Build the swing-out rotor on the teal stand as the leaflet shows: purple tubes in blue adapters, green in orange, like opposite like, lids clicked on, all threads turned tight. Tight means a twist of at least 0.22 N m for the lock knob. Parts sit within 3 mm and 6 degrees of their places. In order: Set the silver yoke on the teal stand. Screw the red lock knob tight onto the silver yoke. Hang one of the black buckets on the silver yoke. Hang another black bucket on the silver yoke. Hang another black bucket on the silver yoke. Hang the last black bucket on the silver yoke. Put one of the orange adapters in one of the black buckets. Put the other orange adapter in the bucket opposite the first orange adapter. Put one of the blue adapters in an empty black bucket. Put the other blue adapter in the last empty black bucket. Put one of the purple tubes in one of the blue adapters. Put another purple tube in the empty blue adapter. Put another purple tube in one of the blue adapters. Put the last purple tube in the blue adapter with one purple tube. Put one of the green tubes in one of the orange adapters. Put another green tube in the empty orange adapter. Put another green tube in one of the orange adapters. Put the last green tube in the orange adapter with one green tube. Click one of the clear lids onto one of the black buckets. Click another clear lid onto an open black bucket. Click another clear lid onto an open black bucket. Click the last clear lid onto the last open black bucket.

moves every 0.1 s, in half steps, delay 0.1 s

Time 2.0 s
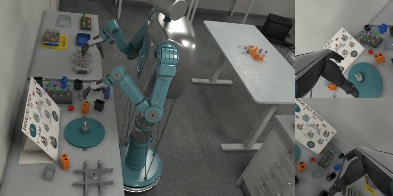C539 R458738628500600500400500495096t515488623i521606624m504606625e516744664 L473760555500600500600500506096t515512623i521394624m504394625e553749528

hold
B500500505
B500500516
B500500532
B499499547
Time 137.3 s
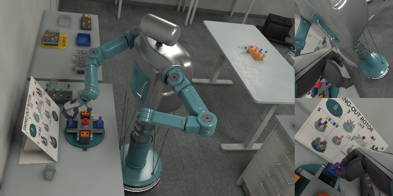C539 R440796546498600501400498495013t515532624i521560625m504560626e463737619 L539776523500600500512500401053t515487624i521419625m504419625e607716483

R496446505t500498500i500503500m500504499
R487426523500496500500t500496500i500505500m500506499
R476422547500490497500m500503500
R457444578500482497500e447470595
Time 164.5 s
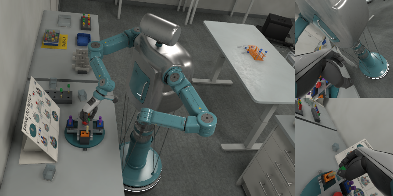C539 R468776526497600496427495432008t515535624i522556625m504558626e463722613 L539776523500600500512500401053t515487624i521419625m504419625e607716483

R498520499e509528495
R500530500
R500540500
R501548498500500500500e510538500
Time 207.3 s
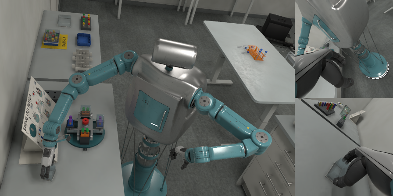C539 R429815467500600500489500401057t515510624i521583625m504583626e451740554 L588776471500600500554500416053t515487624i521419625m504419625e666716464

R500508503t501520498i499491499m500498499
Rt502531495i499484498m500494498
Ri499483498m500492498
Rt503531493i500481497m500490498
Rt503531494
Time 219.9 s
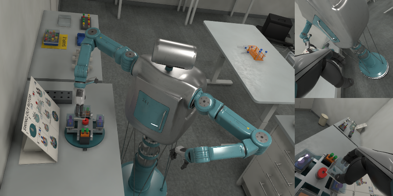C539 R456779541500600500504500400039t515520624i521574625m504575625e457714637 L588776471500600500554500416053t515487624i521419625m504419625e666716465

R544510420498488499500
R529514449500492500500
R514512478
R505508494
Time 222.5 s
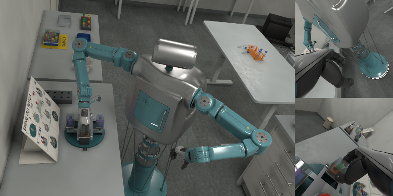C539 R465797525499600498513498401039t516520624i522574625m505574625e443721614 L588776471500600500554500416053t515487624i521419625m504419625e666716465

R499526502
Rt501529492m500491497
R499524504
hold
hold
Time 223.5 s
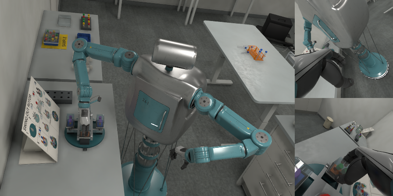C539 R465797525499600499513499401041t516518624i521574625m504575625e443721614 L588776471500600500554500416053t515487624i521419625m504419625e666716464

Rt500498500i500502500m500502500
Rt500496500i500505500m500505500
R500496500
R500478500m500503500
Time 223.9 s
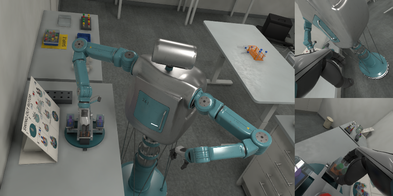C539 R464797526499600499513499401048t516515624i521578625m504578625e443721614 L588776471500600500554500416053t515487624i521419625m504419625e666716465

R500456500t499498500i500502500m500502500
R502432497t499493500i500507500m500507500
R506416492t499488500i500512500m500512500
R516412477
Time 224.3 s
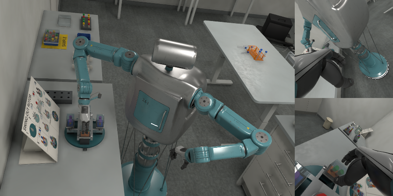C539 R465787525499600498513499401059t515510624i521583625m504584625e444717617 L588776471500600500554500416053t515487624i521419625m504419625e666716465

R528420461
R539434447
R544446440
R540460448e482484425
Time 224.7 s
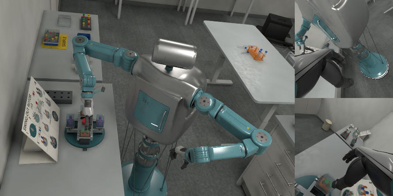C539 R470772518499600499513499401075t515502624i521592625m504592625e441716610 L588776471500600500554500416053t515487624i521419625m504419625e666716465

R531474460498500499500
R517488478
hold
hold
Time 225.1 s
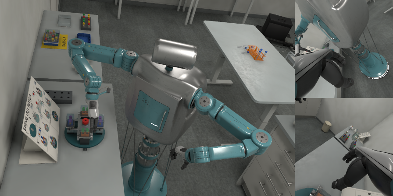C539 R477766510500600498513498401076t515501624i521592625m504592625e438713598 L588776471500600500554500416053t515487624i521419625m504419625e666716464

hold
hold
hold
hold
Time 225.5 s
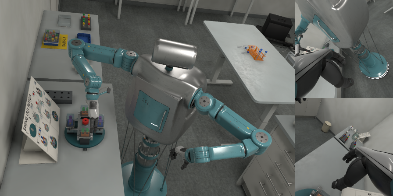C539 R477766509500600498513498401076t515501624i521592625m504592625e438713598 L588776471500600500554500416053t515487624i521419625m504419625e666716465

hold
hold
hold
hold
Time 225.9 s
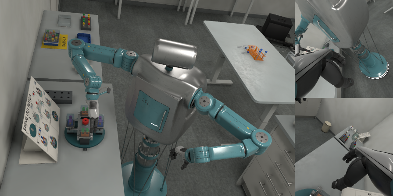C539 R477766509500600498513498401076t515501624i521592625m504592625e438713598 L588776471500600500554500416053t515487624i521419625m504419625e666716465

done
